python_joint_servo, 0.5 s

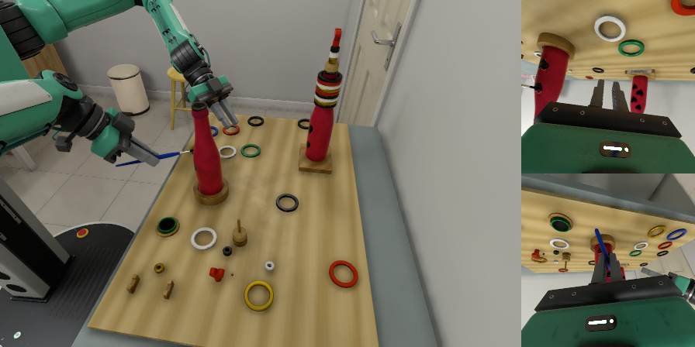R joints 109 24 -109 131 -124 70 -83, 489 -5 135, 57 21 -79, -35 94 0, 8. L joints 105 56 -118 116 57 -25 42, 635 177 120, 60 -51 -61, 65 76 -1, 16. Torso joints 551. Base. Camera 763 -465 542, -5 73 -69, 100 8 1
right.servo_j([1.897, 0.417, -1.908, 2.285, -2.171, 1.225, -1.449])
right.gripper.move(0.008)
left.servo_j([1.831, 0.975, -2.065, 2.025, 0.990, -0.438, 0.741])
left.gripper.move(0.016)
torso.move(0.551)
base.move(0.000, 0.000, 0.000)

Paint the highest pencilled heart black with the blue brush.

right.servo_j([1.905, 0.429, -1.903, 2.293, -2.160, 1.227, -1.455])
right.gripper.move(0.000)
